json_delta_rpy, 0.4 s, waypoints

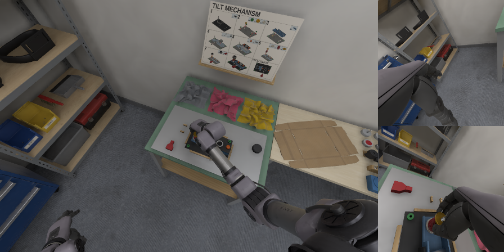R 530 -311 849, 3 0 -100, 100 0 3, 29, tips 15 24 124, 22 66 125, 5 70 125, -12 43 56, -28 40 51. L 456 339 889, 0 0 -100, -100 0 0, 96, tips 15 12 123, 26 -105 124, 5 -106 125, -16 -106 122, -40 -102 103. Base. Head -36 60. Camera 214 -39 1668, 41 -29 -87, -58 -81 0

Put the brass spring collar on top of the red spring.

{"right": {"position": {"x": -1.1, "y": -0.4, "z": -0.2}, "rotation": {"roll": 0.0, "pitch": 0.1, "yaw": 0.0}, "grip": 0.33, "thumb": {"thumb_x": -0.1, "thumb_y": -1.8, "thumb_z": -0.1}, "index": {"index_x": 0.1, "index_y": 2.5, "index_z": 0.2}, "middle": {"middle_x": 0.0, "middle_y": 1.8, "middle_z": 0.3}, "ring": {"ring_x": 0.2, "ring_y": -0.9, "ring_z": -0.1}, "little": {"little_x": 0.3, "little_y": -0.3, "little_z": 0.4}}, "left": {"position": {"x": -0.6, "y": -0.1, "z": 0.2}}, "base": {"forward": 0.5, "left": 0.2, "turn_left": 0.0}, "head": {"pan": 0.1, "tilt": 0.0}}
